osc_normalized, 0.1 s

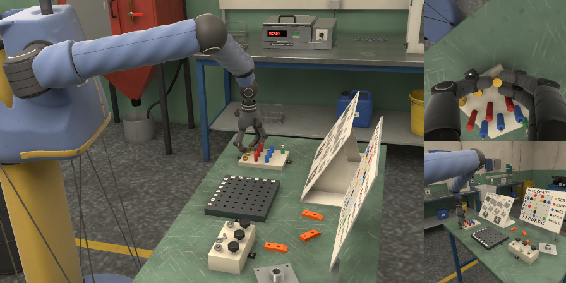R 710 231 20, -1 1 -100, 72 69 0, 9, tips 0 -16 158, 15 15 159, -15 16 159. Base. Camera 871 -1678 945, -15 90 -42, 99 14 -6

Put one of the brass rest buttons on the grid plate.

[0.001, 0.002, 0.034, 0.000, 0.000, 0.000, 0.93, 0.000, 0.000, 0.000, 0.000, 0.000, 0.000, 0.000, 0.000, 0.000, 0.000, 0.000, 0.000]
